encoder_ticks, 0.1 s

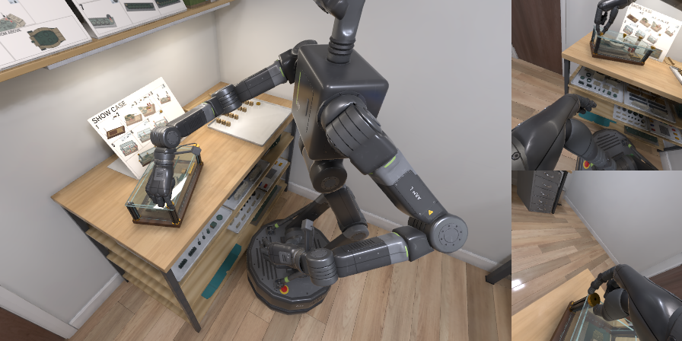R joints 63 2 -68 61 74 -58 -30, 514 129 129, 3 4 -100, 21 98 4, 3, tips 2 33 125, 27 58 125, 7 44 71, -10 42 63, -21 40 57. L joints -51 27 27 123 86 -63 -6, 153 259 54, -21 -73 -66, -97 9 21, 96, tips 15 12 123, 21 -106 124, 4 -106 125, -13 -107 122, -28 -104 102. Torso joints 395. Base. Camera 286 685 804, -8 -71 -70, -99 10 1
2761,2069,1275,2744,2886,1392,1705,3,2,33,125,27,58,125,7,44,71,-10,42,63,-21,40,57,1472,2350,2353,3447,3031,1333,1982,96,15,12,123,21,-106,124,4,-106,125,-13,-107,122,-28,-104,102,395,0,0,2048

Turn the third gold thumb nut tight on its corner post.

2761,2069,1275,2744,2886,1393,1706,0,15,44,122,22,48,121,7,44,71,-10,42,62,-22,40,57,1472,2350,2353,3447,3031,1333,1982,96,15,12,123,21,-106,124,4,-106,125,-13,-107,122,-28,-104,102,395,0,0,2048
